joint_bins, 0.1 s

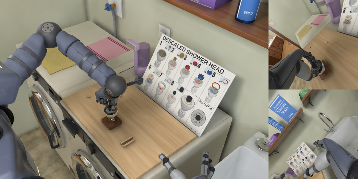R joints 16 23 34 140 63 -82 82, 457 -274 315, 50 86 -10, 86 -51 -7, 96, tips 15 -12 123, 21 106 124, 4 106 125, -13 107 122, -28 104 102. L joints 112 26 -117 105 90 -103 156, 494 182 121, 0 0 -100, -13 -99 0, 26, tips 14 -26 124, 23 -67 125, 6 -67 125, -10 -40 66, -22 -39 60. Torso joints 668. Camera 89 -569 930, 44 63 -64, 82 -57 0

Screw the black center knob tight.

128 128 128 128 128 128 128 255 128 128 128 128 128 128 128 128 128 128 128 128 128 128 128 128 128 128 128 128 128 129 69 128 128 128 128 128 128 128 128 128 128 128 128 128 128 128 128
